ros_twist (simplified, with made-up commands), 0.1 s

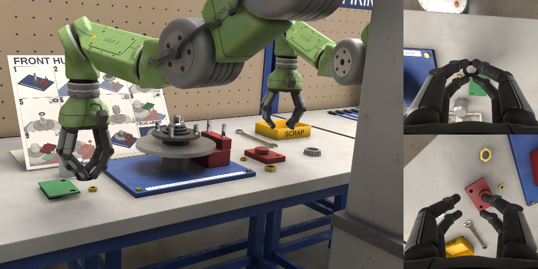R 483 -305 110, 0 0 -100, 52 86 0, 37, tips 18 -26 147, 18 26 147, -18 26 147, -18 -26 147. L 436 271 70, 0 -1 -100, -2 100 -1, 3, tips 19 9 145, 18 -10 146, -18 -10 146, -18 12 147. Base. Camera -394 571 364, 80 -55 -24, -56 -83 5

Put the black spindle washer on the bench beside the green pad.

right_twist: {linear: {x: 0.002, y: 0.003, z: 0.000}, angular: {x: 0.00, y: 0.00, z: 0.00}}
right_gripper: {position: 0.037}
right_thumb: {thumb_x: 0.000, thumb_y: 0.000, thumb_z: 0.000}
right_index: {index_x: 0.000, index_y: 0.000, index_z: 0.000}
right_middle: {middle_x: 0.000, middle_y: 0.000, middle_z: 0.000}
right_ring: {ring_x: 0.000, ring_y: 0.000, ring_z: 0.000}
left_twist: {linear: {x: -0.039, y: 0.101, z: -0.054}, angular: {x: 0.00, y: 0.01, z: -0.07}}
left_gripper: {position: 0.000}
left_thumb: {thumb_x: 0.000, thumb_y: 0.000, thumb_z: 0.000}
left_index: {index_x: 0.000, index_y: 0.000, index_z: 0.000}
left_middle: {middle_x: 0.000, middle_y: 0.000, middle_z: 0.000}
left_ring: {ring_x: 0.000, ring_y: 0.000, ring_z: 0.000}
cmd_vel: {linear: {x: 0.000, y: 0.000}, angular: {z: 0.00}}
